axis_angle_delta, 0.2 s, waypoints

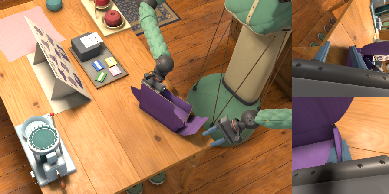R 765 9 31, 65 16 -75, 24 -97 0, 9. L 678 370 80, 72 -35 -60, 18 -74 65, 54. Base. Camera 1531 852 1641, -40 -43 -81, -79 61 6

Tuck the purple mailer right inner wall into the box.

right position: 0.0 0.0 -1.7; rotation: -0.61 0.78 -0.12 0.2; gripper: 0.8
left position: 0.0 0.0 0.0; rotation: -0.14 0.99 0.01 0.1
base: 0.0 0.0 0.0
